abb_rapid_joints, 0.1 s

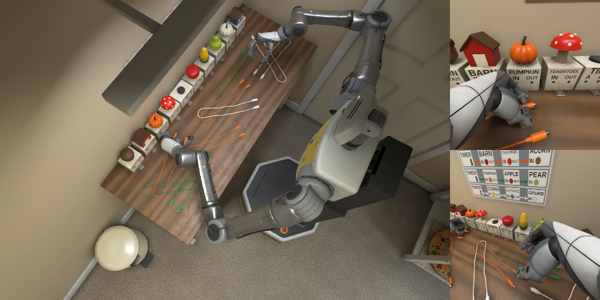R joints 5 83 -13 110 -84 39 -153, 519 -332 202, 0 54 -84, 100 0 0, 40, tips 14 23 134, 25 79 135, 6 79 135, -11 80 131. L joints 29 38 -46 97 23 -47 81, 694 156 11, 11 -53 -84, -98 -21 0, 0, tips 18 -40 121, 20 -61 122, 7 -47 73, -11 -44 65. Torso joints 766. Base. Camera 302 523 1513, 9 -28 -96, -87 -49 6
T_ROB_R: MoveAbsJ [5.5,83.2,-13.3,110.5,-84.4,38.5,-153.0], vmax, fine, tool0;
T_ROB_R: g_MoveTo 39.6;
T_ROB_R: Set_thumb [14.0,22.9,134.2];
T_ROB_R: Set_index [24.7,78.6,135.2];
T_ROB_R: Set_middle [6.5,78.8,135.2];
T_ROB_R: Set_ring [-11.3,79.7,131.4];
T_ROB_L: MoveAbsJ [28.6,38.4,-45.8,97.1,22.5,-46.7,81.1], vmax, fine, tool0;
T_ROB_L: g_MoveTo 0.0;
T_ROB_L: Set_thumb [18.0,-40.0,121.5];
T_ROB_L: Set_index [20.0,-60.8,122.2];
T_ROB_L: Set_middle [6.8,-46.6,72.7];
T_ROB_L: Set_ring [-10.8,-43.6,64.6];
Set_torso [765.9];
Set_base [0.0,0.0,0.0];

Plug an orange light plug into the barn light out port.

T_ROB_R: MoveAbsJ [5.3,83.2,-13.3,110.5,-84.5,38.3,-153.0], vmax, fine, tool0;
T_ROB_R: g_MoveTo 39.5;
T_ROB_R: Set_thumb [13.9,23.2,134.2];
T_ROB_R: Set_index [24.7,78.7,135.2];
T_ROB_R: Set_middle [6.5,79.2,135.2];
T_ROB_R: Set_ring [-11.3,79.5,131.4];
T_ROB_L: MoveAbsJ [27.7,37.9,-44.4,100.3,17.5,-52.0,86.9], vmax, fine, tool0;
T_ROB_L: Set_thumb [19.0,-52.5,116.5];
T_ROB_L: Set_index [21.5,-49.3,116.7];
T_ROB_L: Set_middle [6.8,-46.6,69.7];
T_ROB_L: Set_ring [-10.9,-44.7,61.5];
Set_torso [767.0];
